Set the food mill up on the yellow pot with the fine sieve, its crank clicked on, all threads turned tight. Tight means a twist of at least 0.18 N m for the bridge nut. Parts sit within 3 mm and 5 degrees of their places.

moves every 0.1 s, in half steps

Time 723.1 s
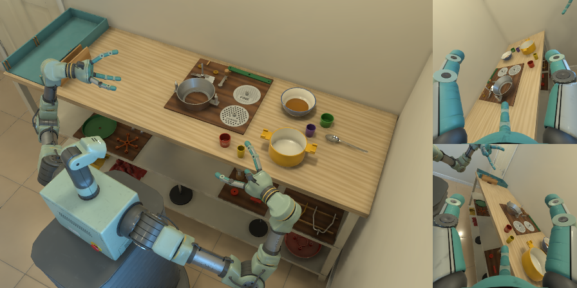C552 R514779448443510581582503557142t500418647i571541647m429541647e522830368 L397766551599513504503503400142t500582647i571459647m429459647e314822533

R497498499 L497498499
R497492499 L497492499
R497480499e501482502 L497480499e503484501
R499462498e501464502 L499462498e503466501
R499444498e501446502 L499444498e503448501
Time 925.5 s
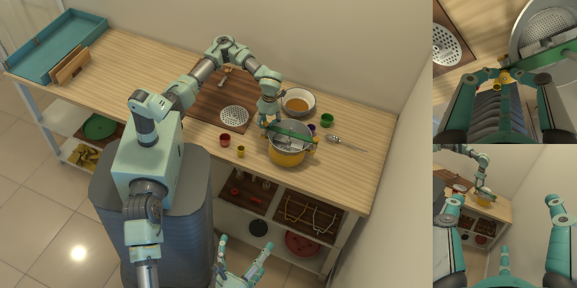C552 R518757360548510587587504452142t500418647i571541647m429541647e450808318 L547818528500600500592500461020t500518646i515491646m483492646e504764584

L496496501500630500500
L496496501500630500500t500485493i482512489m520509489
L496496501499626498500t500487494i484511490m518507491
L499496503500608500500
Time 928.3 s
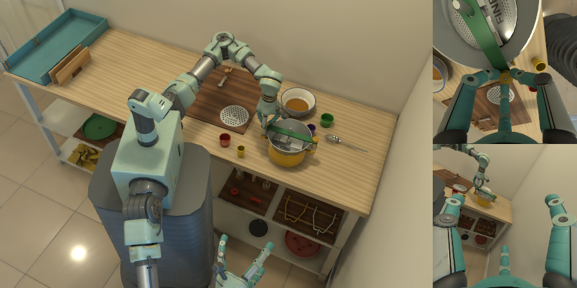C552 R519757360548510587587504452142t500418647i571541647m429541647e450807318 L547818529500600500467500405019t500518646i513490646m485491646e503760584

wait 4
L496494500t499481490i485521486m523512485
hold
hold
hold
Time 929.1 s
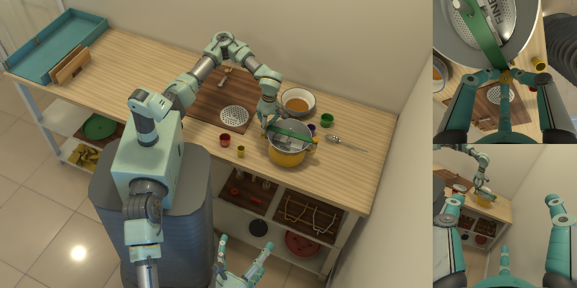C552 R519757360548510587587504452142t500418647i571541647m429541647e450807318 L547818528500600500467500405019t500519646i513491646m485491646e503760584

L498494501500506500500
L498494501500510500500
L498494501500514500500t499480490i485521487m522512487
L497496499500514500500
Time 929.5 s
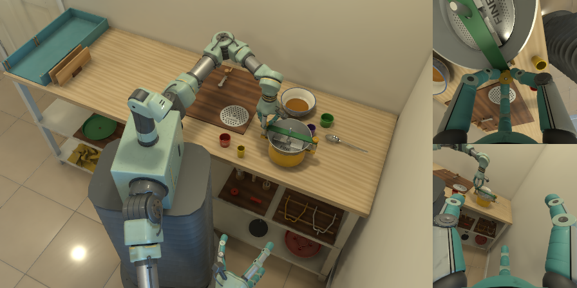C552 R519757360548510587587504452142t500418647i571541647m429541647e450807318 L547818529500600500463500407019t500519646i513491646m485492646e503759584

L497496499500516500500
L497496499500516500500
L498494501500516500500
L498494501499516498500
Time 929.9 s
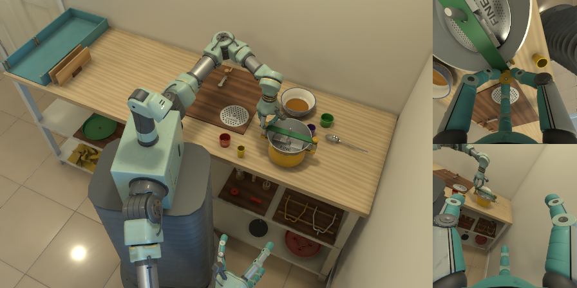C552 R519757360548510587587504452142t500418647i571541647m429541647e450807318 L547818528499600500456500410019t500519647i513491646m484492646e503759583

L500496500499516498500t499480489i487522487
L498496501499516498500
L498496501500516500500
L498496501500514500500
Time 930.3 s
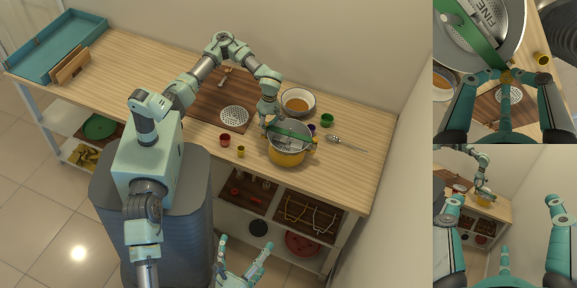C552 R518757360548510587587504452142t500418647i571541647m429541647e450807318 L547818528500600500449500414019t500520647i513492646m484493646e503759584

L497496499500512500500
hold
Lt499479489i488522488m523509487
hold
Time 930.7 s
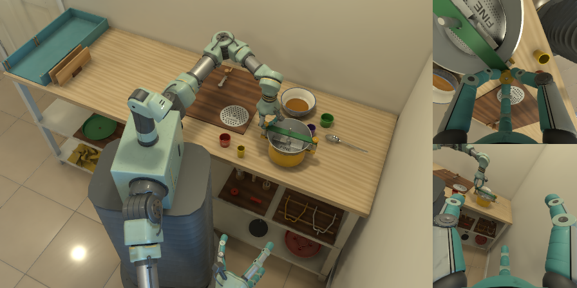C552 R519757360548510587587504452142t500418647i571541647m429541647e450807318 L547818528500600500446500416019t500520647i513492646m484493646e503759583

hold
Lt499489495i492510494m512505494
Lt500501500i499500500m500501500
Lt500502500i501499500m499499500
L498496501t500503500i503500500m498499500
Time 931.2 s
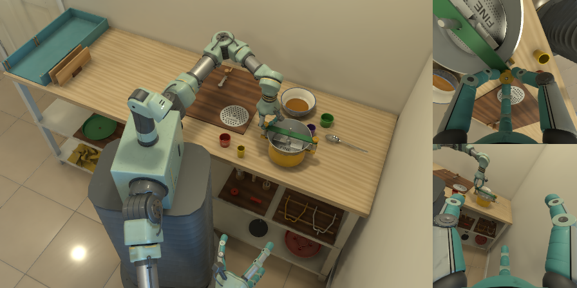C552 R518757360548510587587504452142t500418647i571541647m429541647e450807318 L547818528500600500446500416023t500522647i514489646m481492647e503759583

Lt500503500i504500500m498498500
Lt500505500i508497500m496496500
Lt500503500i508497500m496496500
hold
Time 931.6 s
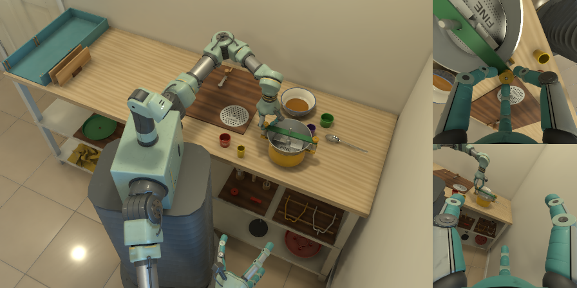C552 R518757360548510587587504452142t500418647i571541647m429541647e450807318 L547818528500600500446500416034t500526647i521487646m478489647e503759583

Li503499500m499498500
hold
L498498501500484500500m500499500
L496498501500456500500
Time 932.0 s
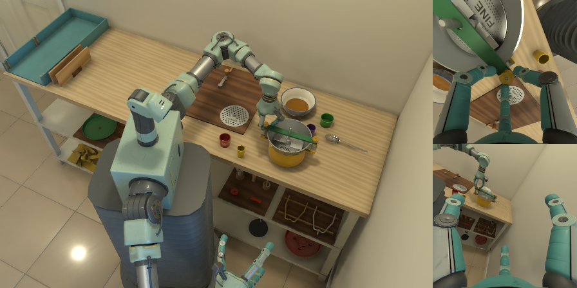C552 R518757360548510587587504452142t500418647i571541647m429541647e450807318 L547818528500600500449500414036t500526647i523487646m477487647e503759583

L496496500500430500500
L496496500500414500500e502502499
L496496501500424500500
L496498501500448500500
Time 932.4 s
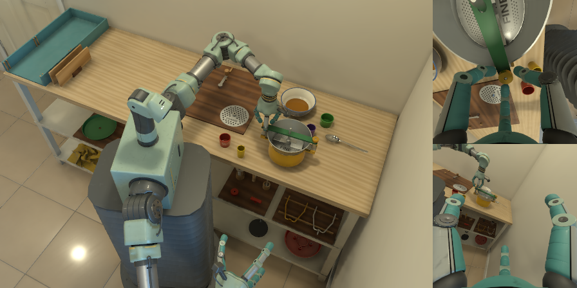C552 R518757360548510587587504452142t500418647i571541647m429541647e450807318 L547817528500600500487500401036t500526647i523487646m477487647e503760583

hold
hold
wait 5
L498500501
hold
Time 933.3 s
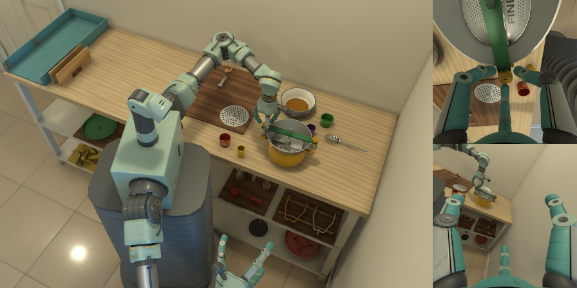C552 R518757360548510587587504452142t500418647i571541647m429541647e450807318 L547817528500600500495500400036t500526647i523487646m477487647e503760584

hold
hold
hold
Lt500494500i496502500m504502500
hold
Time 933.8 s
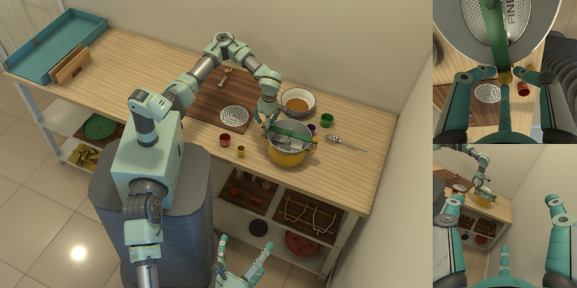C552 R518757360548510587587504452142t500418647i571541647m429541647e450807318 L547818528500600500494500400032t500523647i521488646m479488647e503760584

L497498503m504502500
Lt500494500i496502500m505502500
Lt500499500i496502500m504502500
Li496502500m504503500
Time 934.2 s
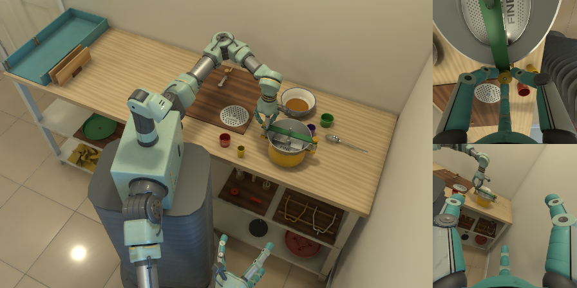C552 R518757359548510587587504452142t500418647i571541647m429541647e450807318 L547818528500600500494500400024t500520647i517490646m482489647e503760584

Li496503500m500500499
Lt500498499i500501500m501501499
Lt500490496i492505496m510506495
Lt500484493i485508491m518510491
L498498501500502500500i484509490m519511490
L498498501500506500500i484509491
L498496501500510500500
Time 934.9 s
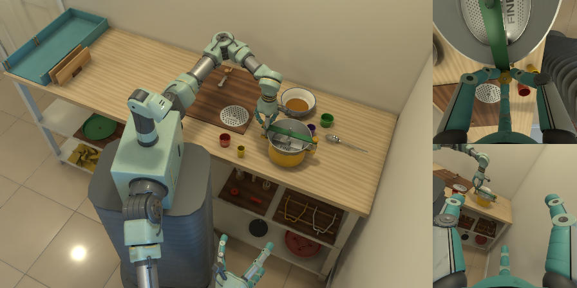C552 R518757360548510587587504452142t500418647i571541647m429541647e450807318 L547818528500600500494500400020t500518646i515491646m484491646e503760584

L498496501500512500500
L498496501500514500500
L498498501500514500500
L498496501500514500500
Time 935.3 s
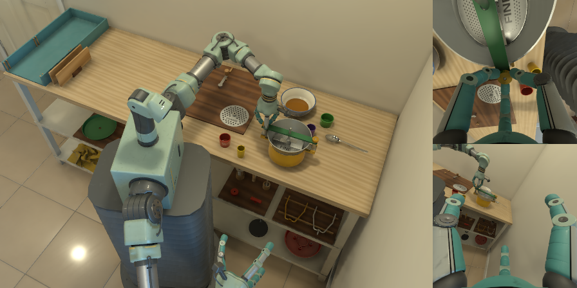C552 R519757360548510587587504452142t500418647i571541647m429541647e450807318 L547818528500600500487500401020t500518646i515491646m483491646e503760584

L498496501499512498500
L498496501499512498500i485510491m519508491
L498498501499512498500
L498498501500514500500t500486493i484512490m520508490
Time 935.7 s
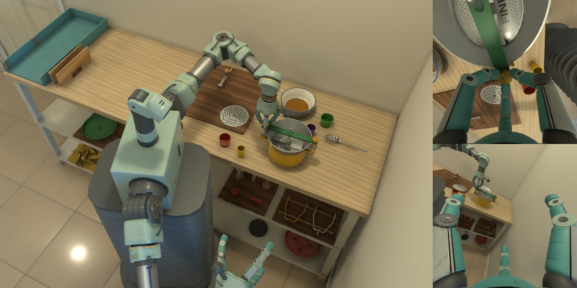C552 R518757360548510587587504452142t500418647i571541647m429541647e450807318 L547818528500600500480500402020t500518646i514490646m483492646e503760584

L498498501500514500500t500484492i482513488m523509487
L498496501500514500500t500482491i480515487m525510486
L498496501500512500500t500482490i479516485m526510484
L498496501500512500500m526509485
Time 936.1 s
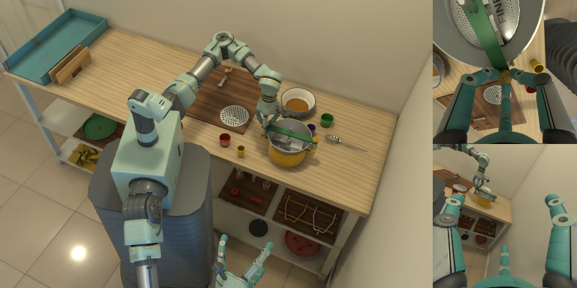C552 R518757360548510587587504452142t500418647i571541647m429541647e450807318 L547818528500600500473500404019t500517646i514490646m483493646e503759584

L498496501500514500500
L498496501500514500500
L498496501500514500500t500482491i480518485m527507485
L498496501500512500500
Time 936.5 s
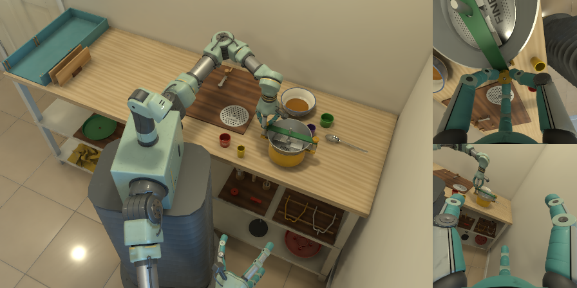C552 R519757360548510587587504452142t500418647i571541647m429541647e450807318 L547818528500600500467500406019t500517646i514489646m483493646e503759584

hold
Lt500483491i481519485m528505485
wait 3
Li481520485m529503485
hold
hold
L498496501499506498500i481521485
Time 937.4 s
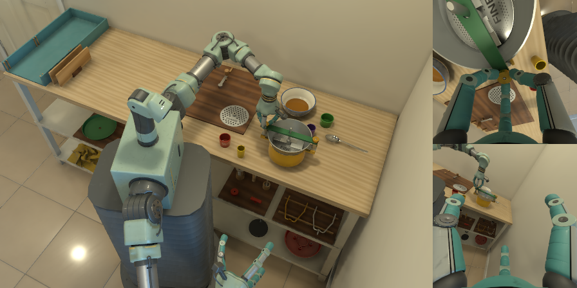C552 R518757360548510587587504452142t500418647i571541647m429541647e450807318 L547818528499600500464500407019t500517646i514489646m484492646e503759583

L498496501499510498500
L498496501500514500500i481522484m529503484
L500496500500514500500
L500496500500516500500
